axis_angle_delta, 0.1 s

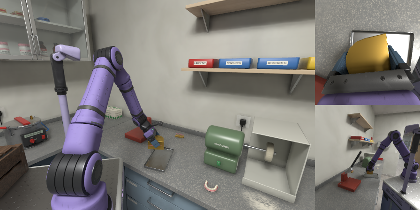R 571 366 104, 58 -17 -79, -29 -96 -1, 88. Camera 401 -505 593, 18 95 -26, 98 -19 0

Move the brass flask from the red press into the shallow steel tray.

position: 0.9 -3.2 -1.1; rotation: -0.03 0.02 -1.00 8.5; gripper: 7.8
